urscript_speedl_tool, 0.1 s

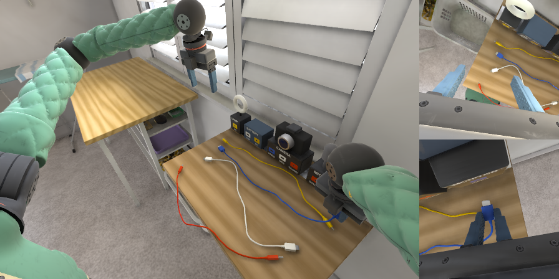R 268 516 284, 17 98 10, 50 0 -86, 18. L -56 305 660, 5 100 6, 76 0 -65, 82. Camera 575, -7 64 77, 99 12 0

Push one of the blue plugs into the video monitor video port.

speedl(in_tool([0.046, 0.003, 0.027, 0.04, 0.03, -0.16]), a=5) # right
rq_move(255) # right
speedl(in_tool([-0.016, 0.056, 0.071, 0.05, 0.10, -0.64]), a=5) # left
rq_move(79) # left
